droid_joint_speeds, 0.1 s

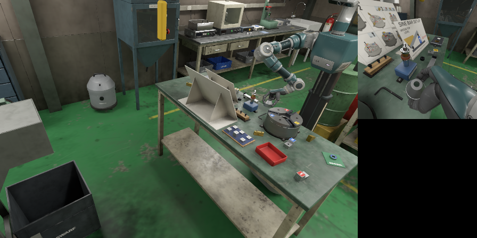R joints 80 12 -137 128 -140 107 37, 360 -80 878, 51 15 -85, 27 -96 -1, 47, tips 16 15 125, 23 77 126, 5 78 126, -10 43 56, -22 42 51. Torso joints 779. Base. Camera 1560 752 1618, -41 -71 -58, -89 46 6

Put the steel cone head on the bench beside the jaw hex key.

[-0.22, -0.01, -0.07, -0.23, -0.18, -0.06, -0.03, 0.66, 0.000, 0.000, 0.000, 0.000, 0.000, 0.000, 0.000, 0.000, 0.000, 0.000, 0.000, 0.000, 0.000, 0.000, 0.000, 0.000, 0.000, 0.000, 0.00]
